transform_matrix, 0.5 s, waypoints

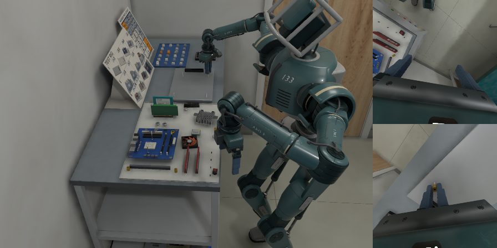R 200 -641 903, 0 0 -100, 78 63 0, 12. L 413 262 1115, 0 0 -100, 0 100 0, 110. Base. Camera 724 1053 1916, -17 -77 -62, -97 25 -4
right matrix: -0.626 0.780 0.000 0.200 0.780 0.626 0.000 -0.641 0.000 0.000 -1.000 0.903; gripper: 0.012
left matrix: -1.000 0.000 0.000 0.413 0.000 1.000 0.000 0.262 0.000 0.000 -1.000 1.115; gripper: 0.110
base: 0.000 0.000 0.000

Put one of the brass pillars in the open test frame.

right matrix: -0.626 0.780 0.000 0.201 0.780 0.626 0.000 -0.641 0.000 0.000 -1.000 0.885; gripper: 0.000
